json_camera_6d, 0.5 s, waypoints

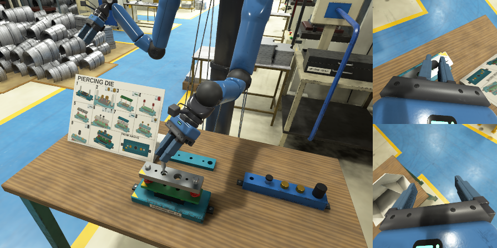R -515 -433 1113, -59 80 4, -60 -47 65, 94. L -69 91 651, -60 79 10, -54 -50 68, 20. Base. Camera 650, 3 -82 -57
{"right": {"position": [-0.515, -0.433, 1.113], "rotation": [-0.539, -0.363, -0.760, -0.597, -0.472, 0.649], "gripper": 0.094}, "left": {"position": [-0.069, 0.091, 0.651], "rotation": [-0.587, -0.359, -0.725, -0.538, -0.496, 0.682], "gripper": 0.020}, "base": [0.000, 0.000, 0.000]}

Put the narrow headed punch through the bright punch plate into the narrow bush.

{"right": {"position": [-0.514, -0.433, 1.113], "rotation": [-0.539, -0.363, -0.760, -0.597, -0.472, 0.649], "gripper": 0.094}, "left": {"position": [-0.070, 0.101, 0.658], "rotation": [-0.594, -0.356, -0.722, -0.538, -0.492, 0.685], "gripper": 0.000}, "base": [0.000, 0.000, 0.000]}
